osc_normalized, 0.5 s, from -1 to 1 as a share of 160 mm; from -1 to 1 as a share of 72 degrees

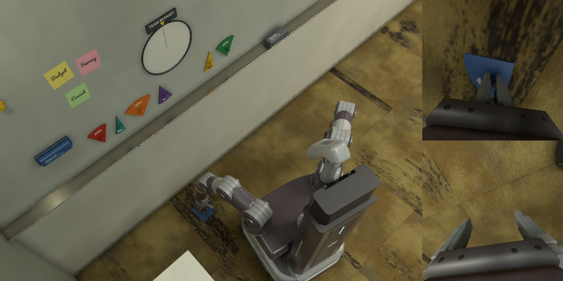R 296 -459 222, 0 0 -100, 0 100 0, 94. L 400 309 29, 0 1 -100, -30 95 1, 13. Base. Camera -430 583 2237, 47 -21 -86, -49 -87 -6

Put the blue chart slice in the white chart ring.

[0.000, 0.000, 0.000, 0.000, 0.000, 0.000, -1.00, -0.004, -0.002, 0.160, 0.000, 0.000, 0.000, 1.00, 0.000, 0.000, 0.000]
